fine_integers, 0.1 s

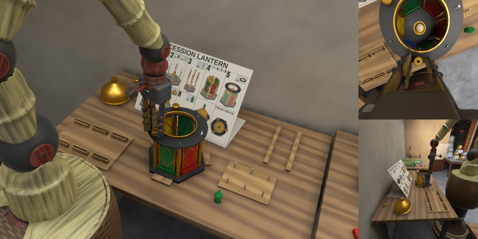R 410 -46 196, -1 -1 -100, -21 -98 1, 36. Base. Camera -234 -559 929, 64 42 -65, 58 -81 4
40971,-4613,19616,31149,-3329,-80,3611,0,0,0

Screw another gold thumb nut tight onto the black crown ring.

41020,-4634,19578,30990,4715,-182,3614,-3,10,0
